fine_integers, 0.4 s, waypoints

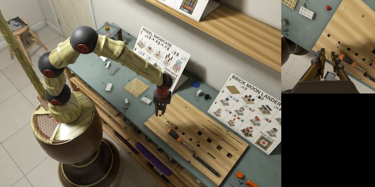R 453 -339 156, 0 1 -100, 71 -71 -1, 19. Base. Camera -55 -830 1298, 35 47 -81, 79 -61 -1
45259,-33949,15571,-28877,-11983,-24,1862,0,0,0

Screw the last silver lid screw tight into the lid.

45934,-49286,13552,-25219,-18641,-3,1863,-6,21,-1
